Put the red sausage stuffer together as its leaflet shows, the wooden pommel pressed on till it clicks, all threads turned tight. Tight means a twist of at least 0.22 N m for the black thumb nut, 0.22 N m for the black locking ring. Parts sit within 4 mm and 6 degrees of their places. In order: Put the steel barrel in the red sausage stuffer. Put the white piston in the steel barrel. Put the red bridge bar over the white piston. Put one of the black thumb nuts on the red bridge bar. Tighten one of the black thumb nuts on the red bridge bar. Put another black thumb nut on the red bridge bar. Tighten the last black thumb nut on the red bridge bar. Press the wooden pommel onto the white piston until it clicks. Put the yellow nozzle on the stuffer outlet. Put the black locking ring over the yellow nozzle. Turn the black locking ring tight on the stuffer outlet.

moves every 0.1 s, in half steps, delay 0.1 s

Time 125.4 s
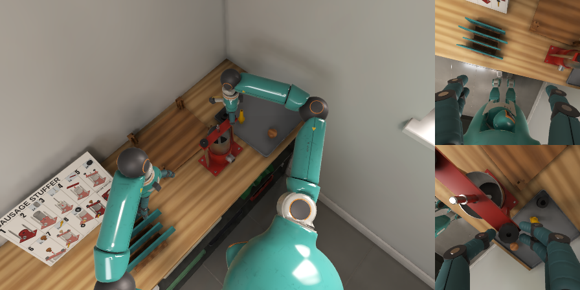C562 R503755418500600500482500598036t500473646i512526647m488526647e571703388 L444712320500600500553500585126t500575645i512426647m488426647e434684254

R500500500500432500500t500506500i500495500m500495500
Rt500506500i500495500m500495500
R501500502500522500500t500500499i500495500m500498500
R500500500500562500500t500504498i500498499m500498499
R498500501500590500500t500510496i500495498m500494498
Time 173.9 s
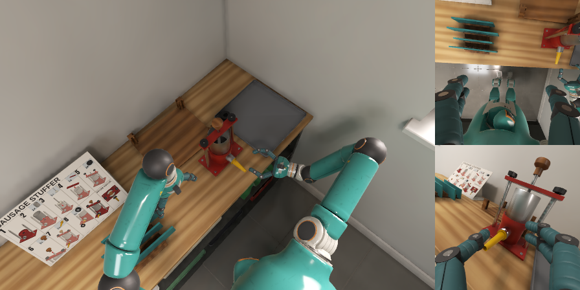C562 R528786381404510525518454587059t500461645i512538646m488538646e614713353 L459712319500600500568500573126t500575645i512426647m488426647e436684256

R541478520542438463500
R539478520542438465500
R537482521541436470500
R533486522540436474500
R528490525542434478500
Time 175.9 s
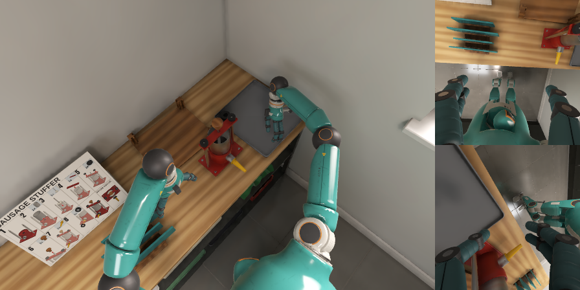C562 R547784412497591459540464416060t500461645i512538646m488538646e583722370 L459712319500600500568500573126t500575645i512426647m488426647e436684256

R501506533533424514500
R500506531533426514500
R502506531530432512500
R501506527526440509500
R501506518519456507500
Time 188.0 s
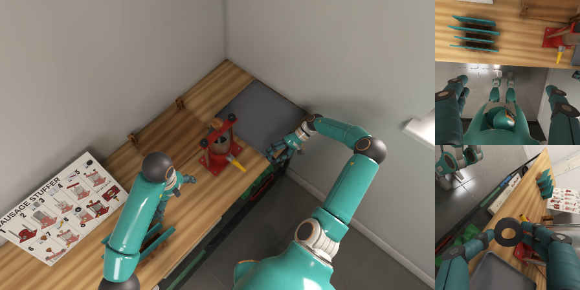C562 R548793385427559465435425509042t500471645i512529646m488530646e612712353 L459712317500600500568500573126t500575645i512426647m488426647e436684254

R472514466476568525500
R469516469477564529500e515498487
R465518472480560533500
R461518473484556533500
R461524473486556533500
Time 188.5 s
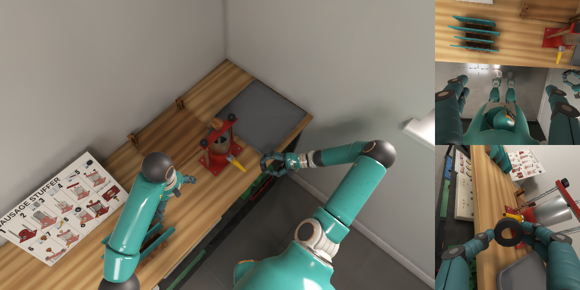C562 R539796377406533507476421556042t500471645i512529646m488530646e616709349 L459712317500600500568500573126t500575645i512426647m488426647e436684254

R456522477489558536500
R456524477489562536500
R458524476489560534500
R461524478488556532500
R471518485492544525500t500515496m500486497
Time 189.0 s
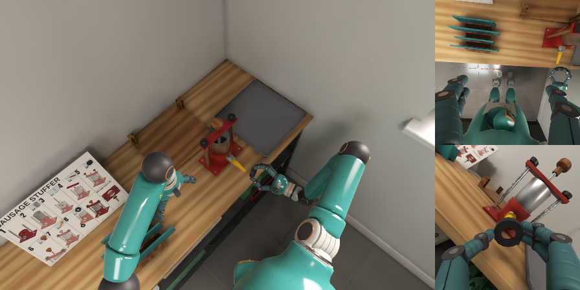C562 R527802371416507555535429562042t500471645i512529646m488530646e607729360 L459712317500600500568500573126t500575645i512426647m488426647e436684254

R483512490496528516500
R493504496498512507500
R498500499499504502500
hold
hold
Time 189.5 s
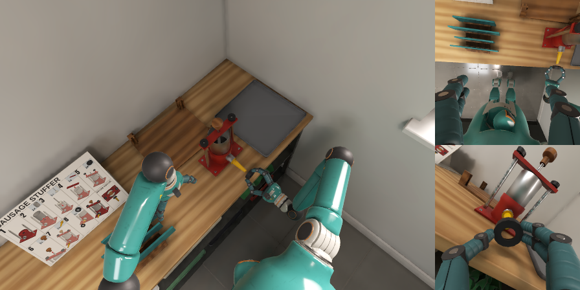C562 R524804370428501569553436556042t500471645i512529646m488529646e600745363 L459712317500600500568500573126t500575645i512426647m488426647e436684254

hold
hold
hold
R498498501
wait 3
R494504508e489500505
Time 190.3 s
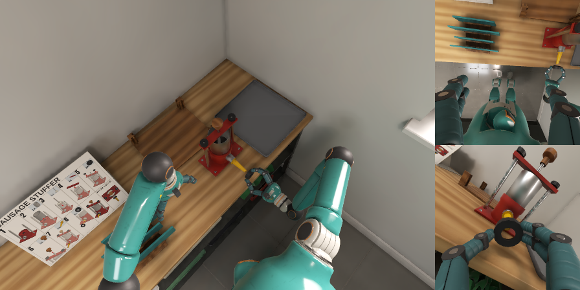C562 R524804370427501569552436556042t500471645i512529646m488529646e600745363 L459712317500600500568500573126t500575645i512426647m488426647e436684254

R487508514
R475506524
R469502530
R466500533
R465498531
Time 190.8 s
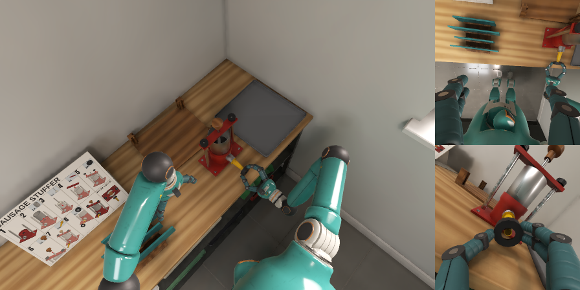C562 R518805376427501569552436556042t500471645i512529646m488529646e597746364 L459712317500600500568500573126t500575645i512426647m488426647e436684254

R469498530500500500500
R470498527
R474498524
R477498523
R479498521
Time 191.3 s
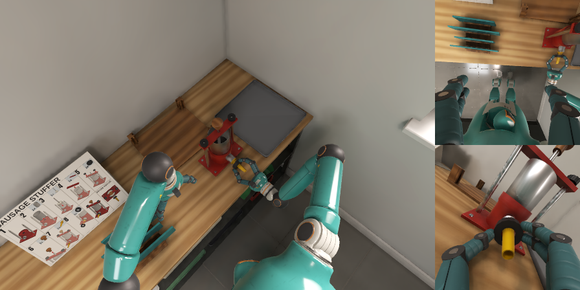C562 R510805383427500569553436556042t500471645i512529646m488529646e593746365 L459712317500600500568500573126t500575645i512426647m488426647e436684254

R480500518e483498507
R483500515
R489500511
R489500511
hold
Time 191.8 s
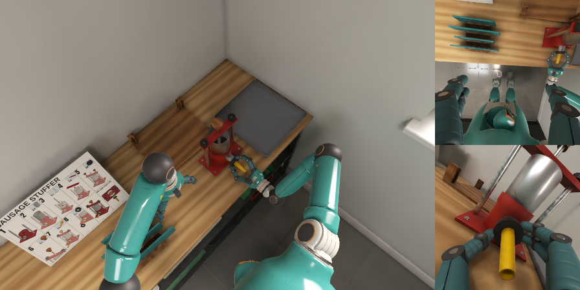C562 R507804386427500569553436556042t500471645i512529646m488529646e591745366 L460711317500600500568500573126t500575645i512426647m488426647e436684254

hold
hold
R495500505477500521500
R499500502454498544500i500487497m500489498
R499500502438498559500t500514497i500488497
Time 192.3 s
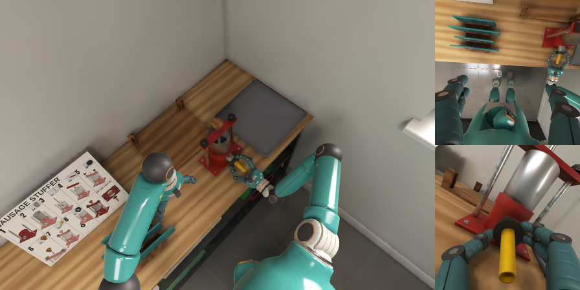C562 R506804386427501569559449563041t500471645i512529646m488529646e591745366 L459712317500600500568500573126t500575645i512426647m488426647e436684254

R497500503426498569500e507504496
R497500503423498572500t500513497m500490498
R497500503423498572500
R497500503421498572500e509506495
R497502503426498569500t500510498i500492499m500493499
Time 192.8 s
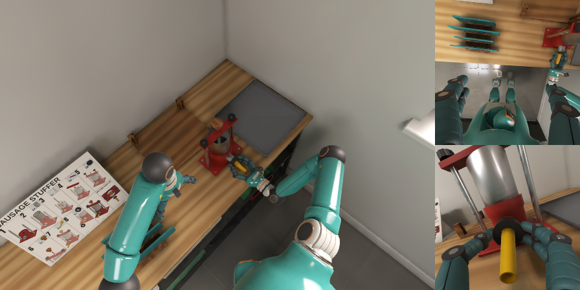C562 R506804386426501568562539568042t500470645i512529646m488529646e594747365 L459712317500600500568500573126t500575645i512426647m488426647e436684254

R497502503450500545500t500504500i500497500m500498500
Rt500499500i500501500m500501500
R496502501517500485500t500498500i500502500m500502500
R498502501545500460500t500497500i500504500m500504500e489496505
R500500500565502442500
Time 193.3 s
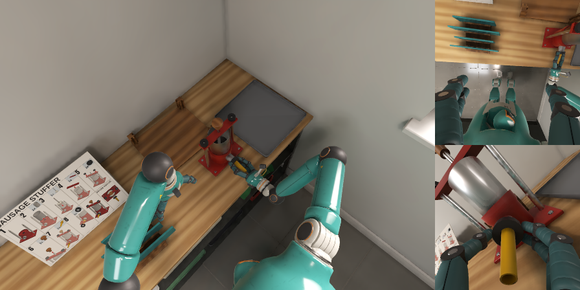C562 R506805386426501567554561559046t500467646i512531647m488530646e595748364 L459712317500600500568500573126t500575645i512426647m488426647e436684254

R502498499574502431500i500502500
R501500498579502428500t500498500e489494505
R502502499581502427500m500501500
R500502500579500428500
R502502499574500431500t500505499i500496500m500496500e489492505
